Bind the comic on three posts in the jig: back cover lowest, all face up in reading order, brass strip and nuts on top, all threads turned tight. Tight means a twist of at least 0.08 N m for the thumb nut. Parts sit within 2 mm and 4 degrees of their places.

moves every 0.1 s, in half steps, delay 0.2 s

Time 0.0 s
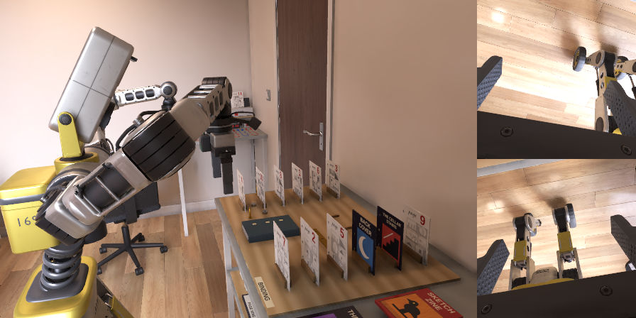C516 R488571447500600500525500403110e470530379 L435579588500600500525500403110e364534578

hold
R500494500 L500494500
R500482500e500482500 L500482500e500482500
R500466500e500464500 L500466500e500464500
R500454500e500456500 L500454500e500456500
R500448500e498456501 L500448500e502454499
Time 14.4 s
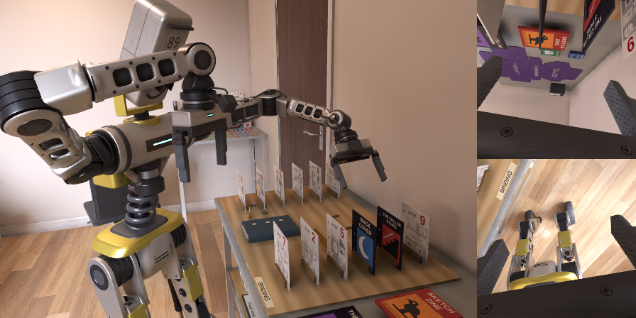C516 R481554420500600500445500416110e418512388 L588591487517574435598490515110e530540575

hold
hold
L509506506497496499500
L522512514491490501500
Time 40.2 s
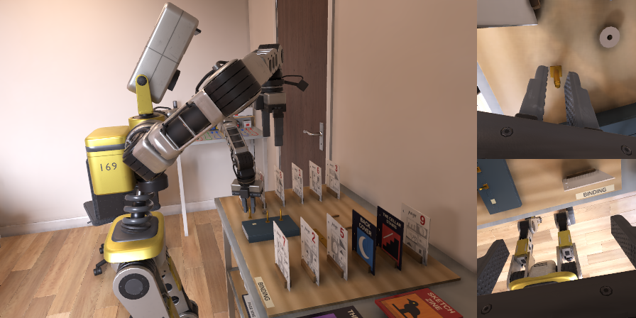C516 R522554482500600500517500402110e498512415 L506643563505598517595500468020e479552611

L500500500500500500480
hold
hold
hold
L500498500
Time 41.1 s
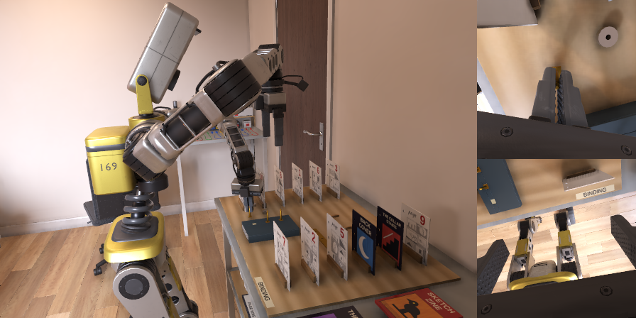C516 R522554482500600500517500402110e498512415 L506639562505599516595500468005e479550612

L504446446500488500500e529470465
L510466423500480500500e548486443
L512480412500476500500e553498432
L513492413500476500500e549506427
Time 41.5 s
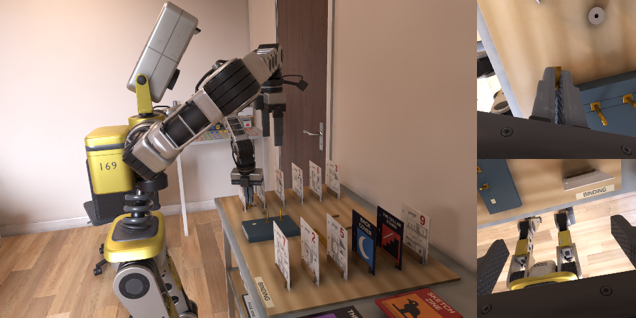C516 R522554482500600500517500402110e498512415 L506628554504598517597500475005e481545609

L509516435500482500500
L504536461500490500500
L502536482
L501526494
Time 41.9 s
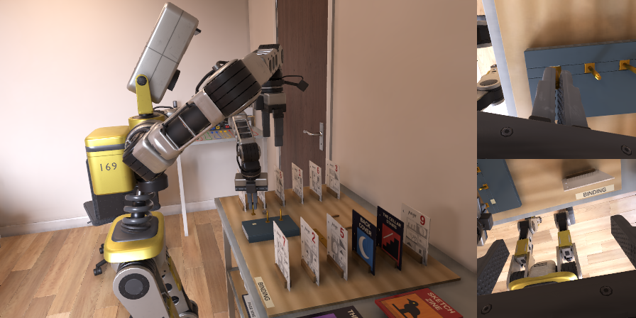C516 R522554482500600500517500402110e498512415 L509629538501598518599500490005e492546594

L500516500
L501510502
L501506502
hold
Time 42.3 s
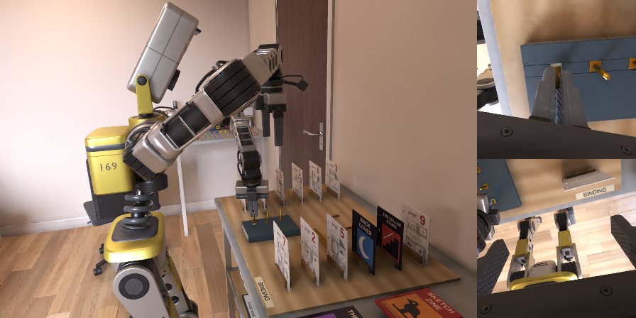C516 R522554482500600500517500402110e498512415 L509635536502598517600500490005e493551591

hold
L500500500
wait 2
L500504500500498500500
L499508503
L499508503
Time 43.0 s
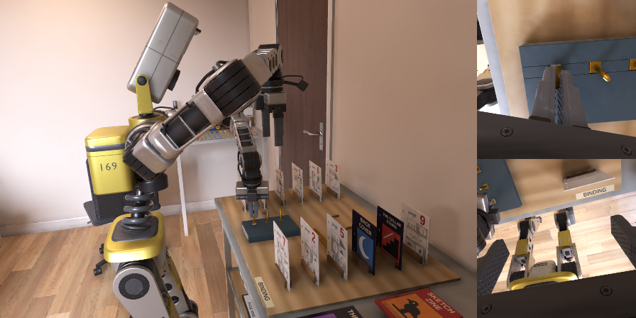C516 R522554482500600500517500402110e498512415 L509635536502598518600500491005e493551591

L500506500
L500506500
hold
hold
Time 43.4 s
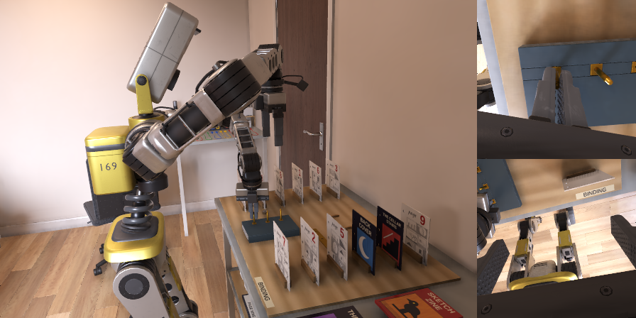C516 R522554482500600500517500402110e498512415 L509637536501598518600500491005e493552591

R504512502504496495460 L500500500500500500513
R508528504509492489460 L500498500
R511542505515488483460 L501480497
R513550505520486479460 L504458495497500499500
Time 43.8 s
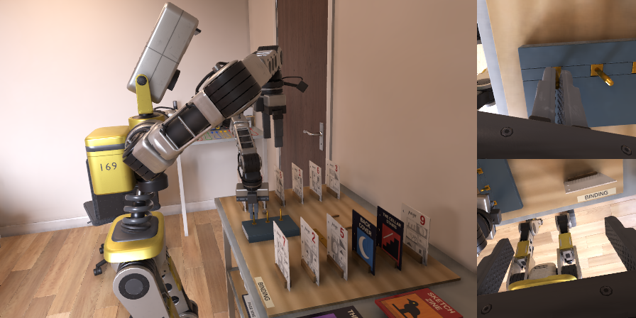C516 R523557483504600503520502402070e498514413 L509637537501598517600500491018e493552591

R513556508523484477468 L524444488489496498500
R508558512523482477500e486538456 L546442483481492496500
R500558514522480480500 L564458480472488495500
R493554515523480484500 L570476481469488494500
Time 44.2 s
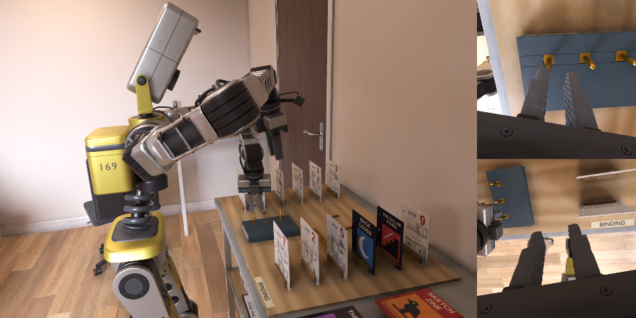C516 R525569485519596520533513407026e496523404 L514626534502600510600498494018e492547594

R492532510515486490500e484516477 L546490490479492498500
R498510504505496497500e484482491
Re487468502
Re486466505
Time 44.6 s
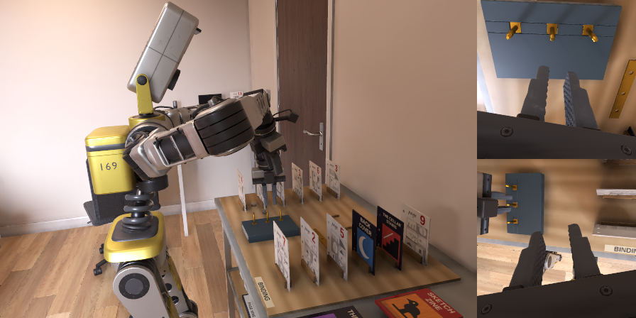C516 R524577487524591533544520412026e493526399 L524622532504600495600496501018e490548597

R498504501503498501500e486476500 L508498497497500499508
R487526509512490496500e489510484 L536492489483494497500
R475550517524482493500e488540469 L566486483472488495500
R468558520530480494500e487556463 L578482480467486494500
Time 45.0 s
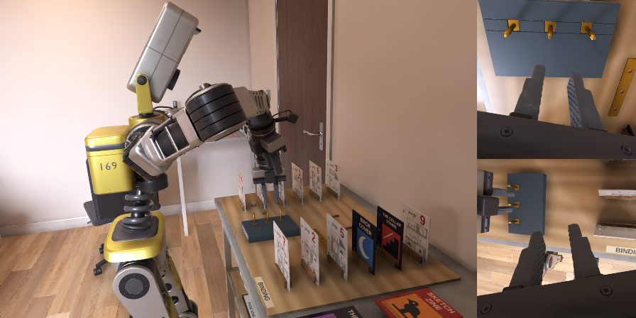C516 R523579488524590537547523415026e490523398 L527622531505599489600495503026e490549598

R460554523531480496500 L580480479464486493500
R455550524532482500500 L580478481464486493500
R455546524534484503500 L580478481464488493500
R457542522535488505500 L580480481464488493500
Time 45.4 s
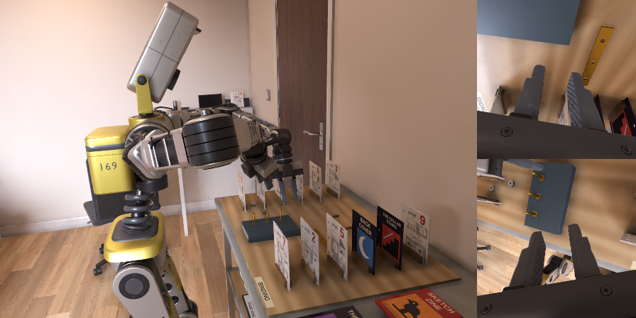C516 R516590492521579558558537428026e488532392 L542618527511594468599493514026e489553598

R460538520536492507500 L580480481467486494500
R466532518536496507500 L580478481467486494500
R473528517535498505500 L578476480465486492500
R479524512532500504500 L572480484468488493500
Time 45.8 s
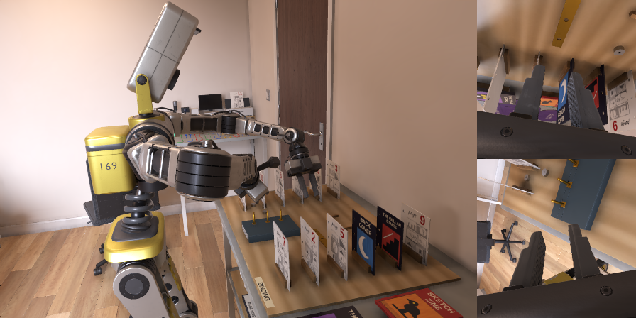C516 R507599497512561578562557445026e485544387 L560613523519582446597494525026e491561595

R487520509530502501500e509506506 L566482486472490495500
R495518506530504498500e520494511 L561482487473490497500
R496518505533506499500e520516511 L560482488475488495500
R503522501535508495500 L544486494481490496500
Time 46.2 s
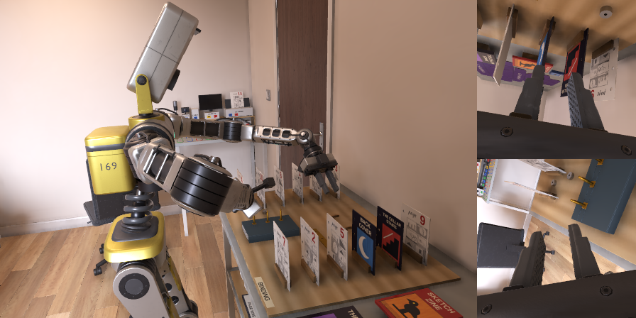C516 R503605500512538592560571463026e485549387 L577608519528564429594499535026e494568584

R502520496535508490500e499554503 L519496496
R505520494533508487500e491566501
R506524488531510486500e496560505
R505524487532510483500e504556512
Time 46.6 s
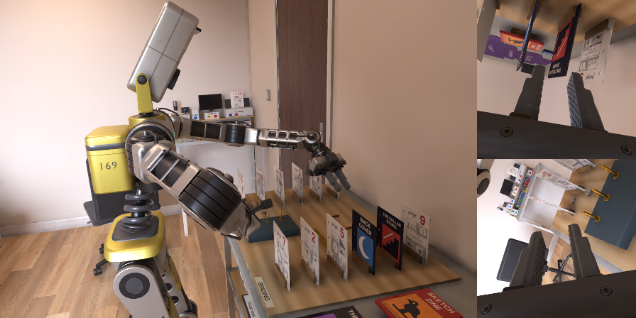C516 R503609499518516597562575476026e486556388 L583607518532558425592501539026e496569578

R503524486529508482500e501558516 L501498502
R501520487523506484500e500548514
R500514490518506487500e502532510
R500508493512504492500e500522507
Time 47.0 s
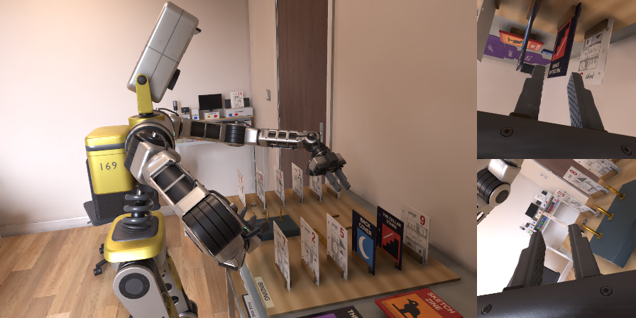C516 R504614496525489596572569490026e486571391 L583606518532558425592500539026e496569578

hold
hold
hold
B500500495
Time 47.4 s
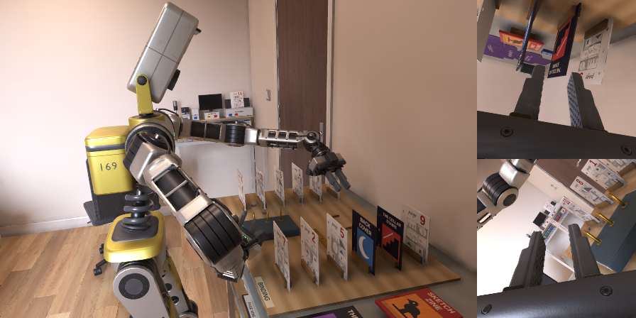C516 R504615495526483595574567492026e486574392 L583606518532558425592500539026e496569578

B500500481
L501500497 B500500463
B500500450
L499500496 B500500445
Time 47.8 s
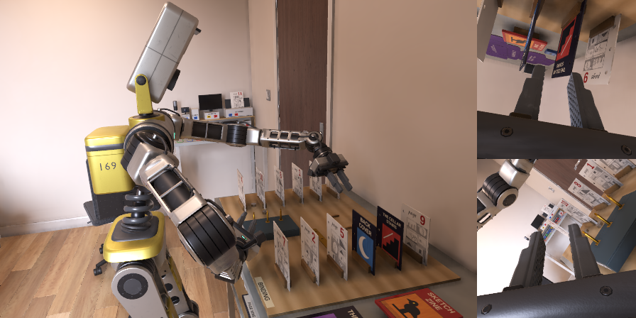C516 R504615491532483593573567487026e480574388 L583606509528558423594500534026e500569574

L500500500499500498500 B500500450
B500500463
L501500502500500500500 B500500482
L501500502
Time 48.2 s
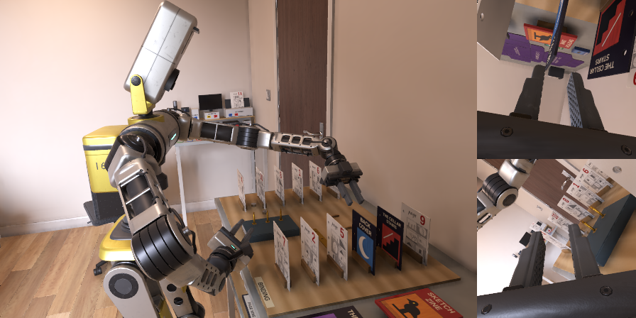C516 R501615479545483588570567477026e462574381 L582606484516557420598500520026e510569562

L501500504
hold
hold
hold
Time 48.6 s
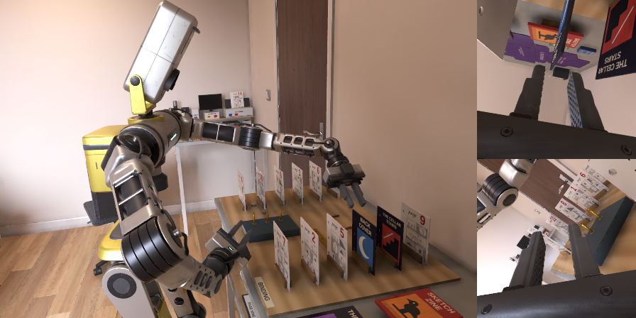C516 R501615478546483587570567476026e462574381 L582606484516557420598500519026e510569561

R504500519500494500500 L498512501
R507500539500486500500e519516514 L498526504501500497500
R512500555500480500500 L498536504
R513500564500476500500 L497536502501498497500
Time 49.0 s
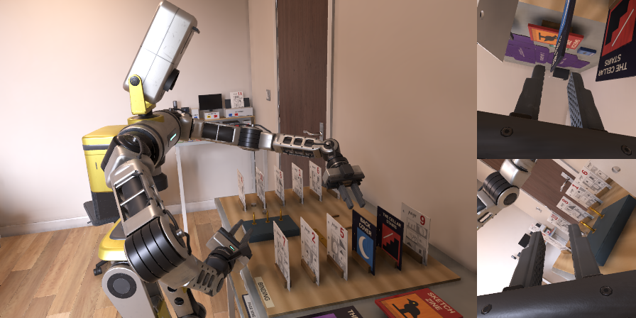C516 R502615482541483590572567480026e464576383 L582609484516557420598499519026e510571562

R513500557500480500500 L500530500
R507502541498486501500 L501522502
R502500520499492498500 L499510498
R502500506
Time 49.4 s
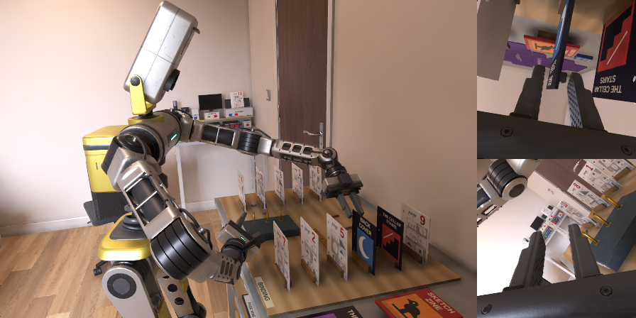C516 R504616494527483595574567491026e473579389 L582616485517557420598498520026e509574561

hold
hold
L500500500500500500474
hold
hold
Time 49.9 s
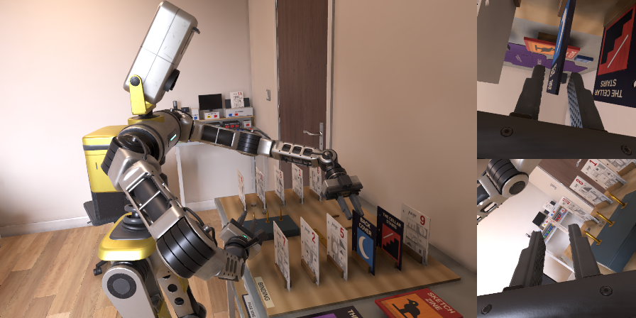C516 R504616495526483595574566491026e474579390 L582616484517557420598498520026e509574561

hold
L500496500
L500480500
L499460506
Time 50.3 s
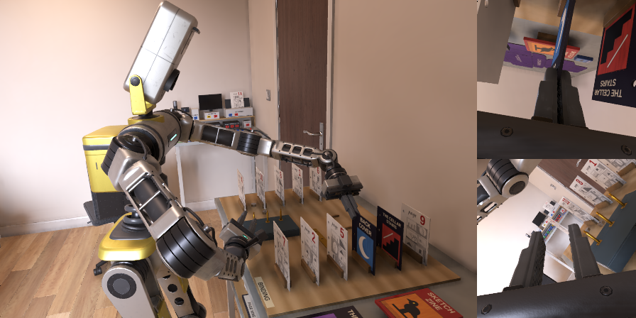C516 R504616495526483595574566491026e474579390 L582616484518557420598498520002e509574561

L492454530499502503500
L485460559497504507500
L482472583495504511500
L476484595495504513500
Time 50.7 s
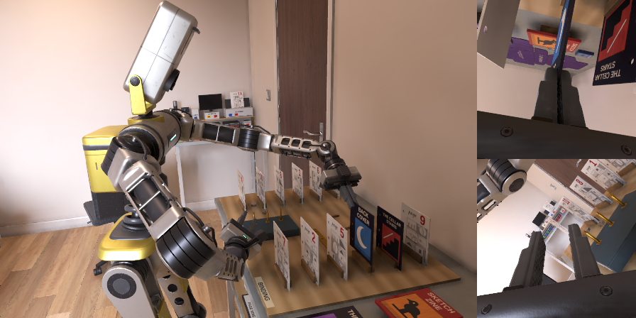C516 R504616495526483595574566491026e474579390 L580607491515557419598500519002e509571570

L463488598495506518500
L453486593493506522500
L435486579491508526500
L420486563490510531500
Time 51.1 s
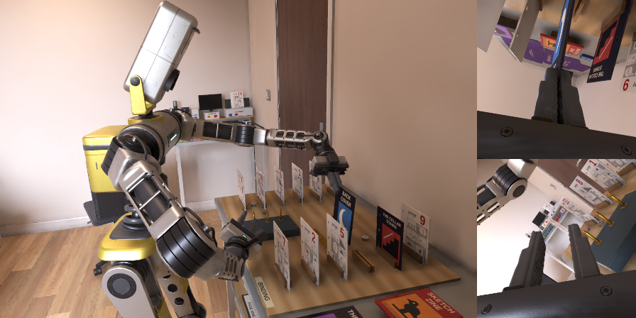C516 R504616495526483595574566491026e474579390 L573604512505555417598513515002e504571587

L410484545490512534500
L405486532490512534500
L405486524490510534500
L404484523488510535500e461502546
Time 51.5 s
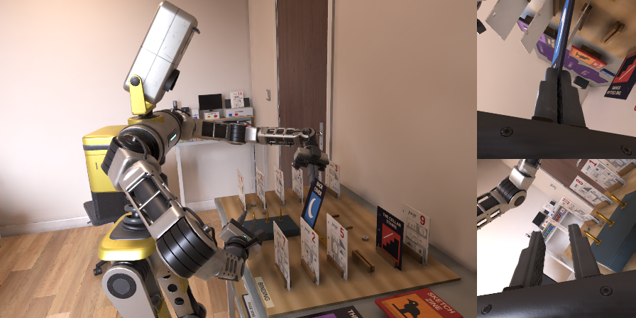C516 R504616495526483595574566491026e474579390 L554600523487548413593537506002e495573600

L406484522488512535500
R499500503 L410486518490512534500
R504498512 L425488515491508528500
R507494524 L445490512493506522500
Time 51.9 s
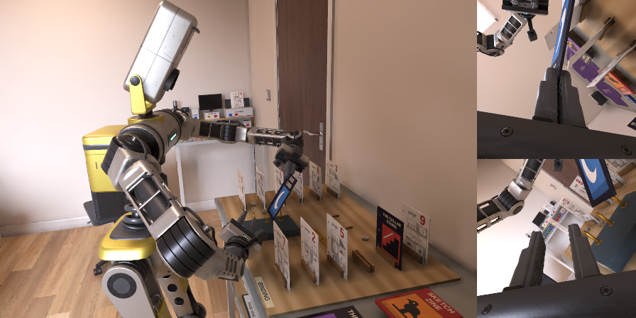C516 R504616495526483595574566491026e474579390 L536597528471537412582557497002e488573608

R510494535 L470494506
R509494538
R508494533 L500500500
R508496526
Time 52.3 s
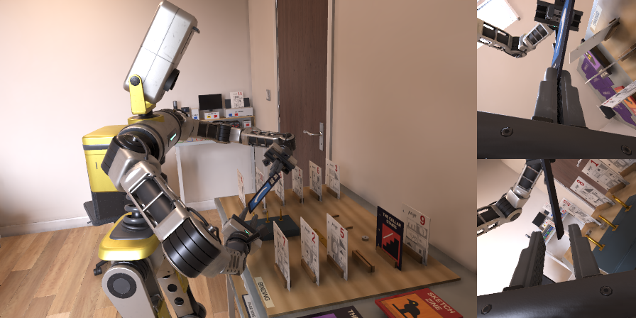C516 R506615501526483595574566491026e476581392 L526596530464529411574567492002e483574613

R506496515
hold
hold
R500500500499500503474
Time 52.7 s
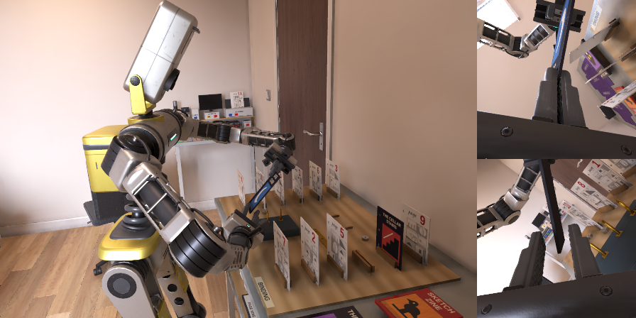C516 R507614506526483595574566491026e478583395 L526596530464529412574567492002e483574613

hold
R500500500500500500500
L501500502500500500500
hold
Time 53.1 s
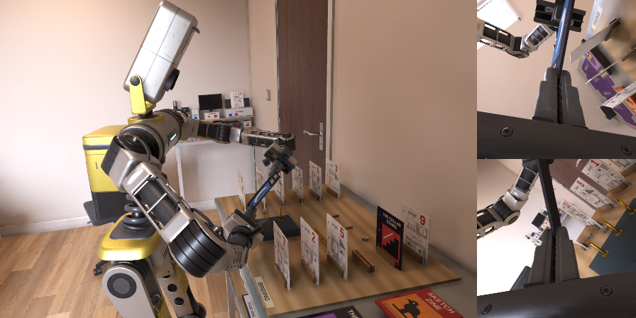C516 R507614506526484595574567491002e478583395 L526596530463529412574567491002e483574613

hold
R499500498
hold
L500500500500500500524
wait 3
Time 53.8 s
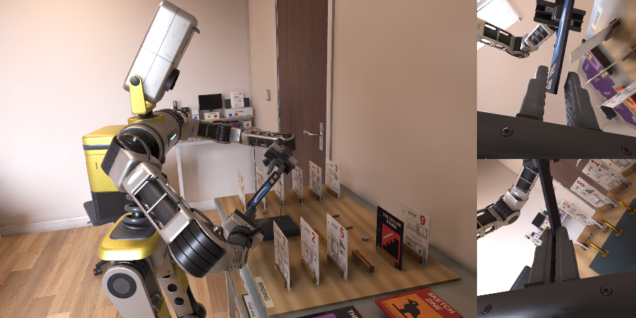C516 R507614506526483595574567491002e478583395 L526596530463529412574567491026e483574613

L504498509
L512492528
R501502502499500506500 L515488543503502498500
R503506505499498516500 L514492551510504493500
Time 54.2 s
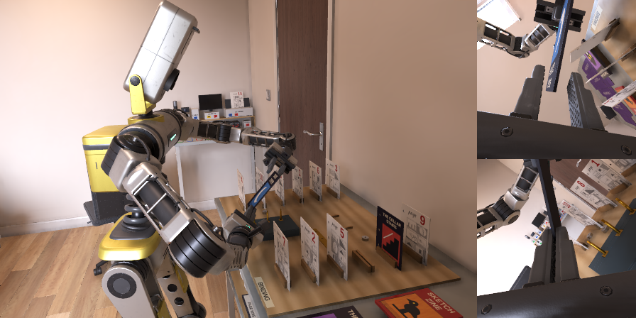C516 R507614506526483595574567491002e478583395 L527595533463529412574567491026e483573613

R506508508497498524500 L502502542518508487500
R506512513497498531500 L489514520525512483500
R506512513497498534500 L480522502528514481500
R506514513496498537500e515490507 L477524499528514481500
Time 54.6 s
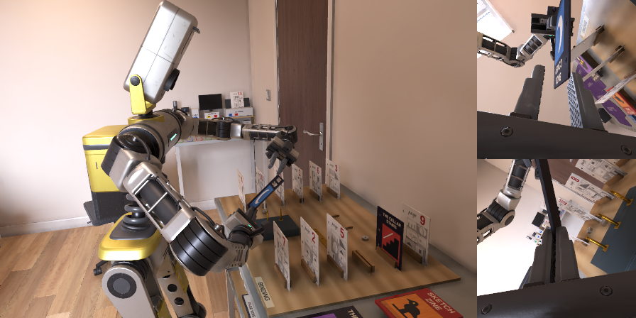C516 R508615507527489596564576491002e479582395 L528595541462540417578562494026e482570614

R506514513496500537500e515488507 L478524500528512481500
R506514513495500535500 L478524500527512479500
R505514511495498535500 L478524500527514479500
R505512511496498537500 L480524502528514481500
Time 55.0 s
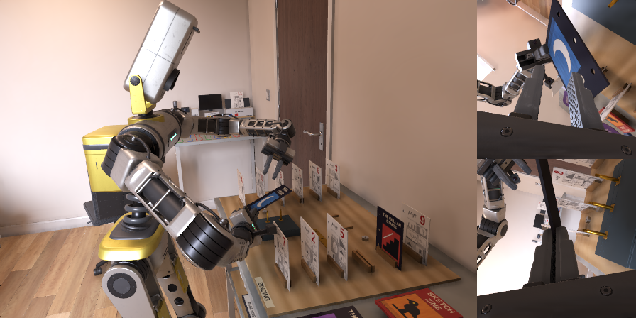C516 R509619510528501596537592488002e482580397 L523601541463565433587549498026e482566616

R506514513496498537500 L481522501528514481500
R505514511497498534500 L480522502528512481500
R504518509497498527500 L481520504528512481500
R503526505497500517500 L482520503528514481500
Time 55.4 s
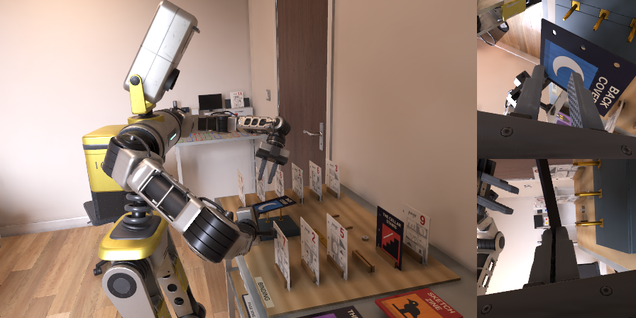C516 R511621513525510596514598486002e485578399 L519605541467580450593537498026e482564616

R501524502498500508500 L484518501525512483500e509486496
L486516500521510485500
R500502500 L490510502515508490500
L496504501507504495500
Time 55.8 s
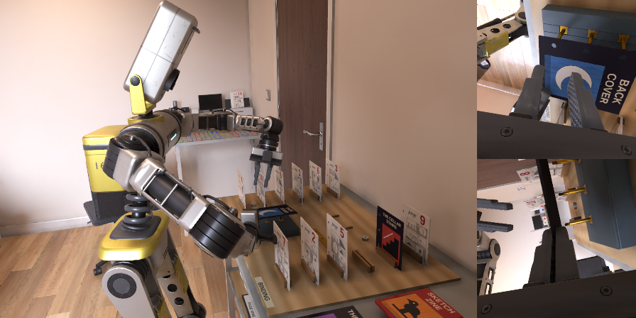C516 R511626514524514596503599485002e487578402 L515609542476592470597524495026e484562615

hold
hold
hold
R498508501 L503498522505496497500
R498516501500502500500 L507498549513492494500
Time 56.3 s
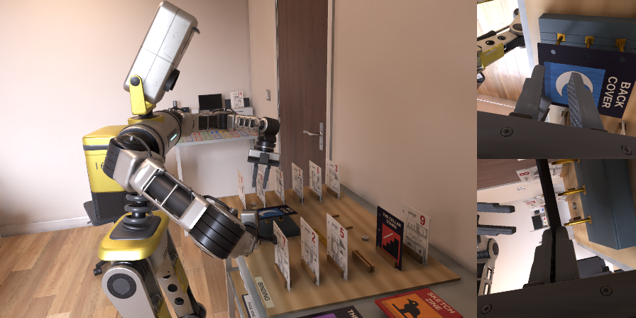C516 R511626514524514596503599485002e487578402 L514610542478594475598521494026e485561614

R499518503 L512496570518490490500
R501518502 L514496583522488490500
R500524500 L517494591522486490500
R500528500497500499500 L516494593524486488500
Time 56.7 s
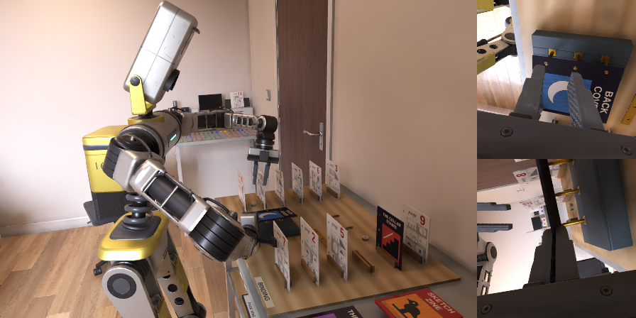C516 R511629514524514596503599485002e487580402 L516610551484597482599517500026e481559618

R500530500 L515492592524486488500
R500528500497500499500 L513492586522488490500
R500518500497500499500 L513494571518490490500
L510496554514492493500
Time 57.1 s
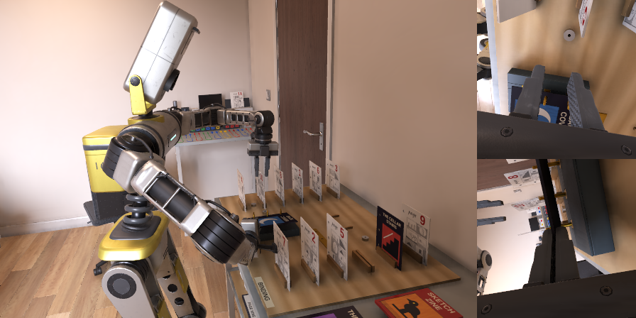C516 R511635514525515596503599483002e487583405 L520608573494600500599506514026e470556624

L505498528509496496500
L501500509
hold
hold
